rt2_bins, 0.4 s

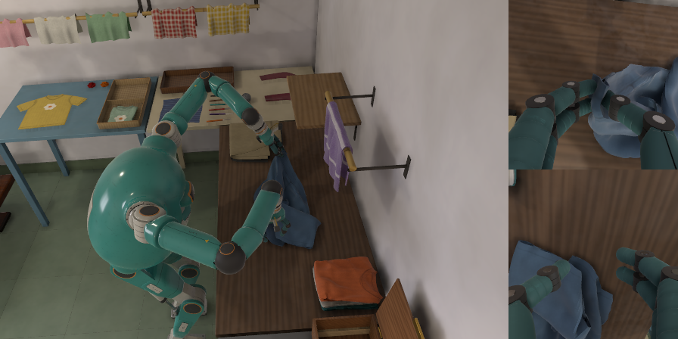R 482 -152 929, 0 0 -100, -98 -19 0, 50, tips 0 -34 146, 12 33 147, -12 33 147. L 545 264 980, 53 -1 -85, 3 -100 3, 1, tips 0 14 145, 12 -4 146, -12 -4 146. Base. Camera 432 -1161 2170, 0 74 -67, 100 -4 -5

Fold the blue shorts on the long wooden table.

0 128 128 128 128 128 128 153 128 128 128 128 128 128 128 128 128 128 128 128 128 128 128 255 128 128 128 128 128 128 128 128 128 120 163 128
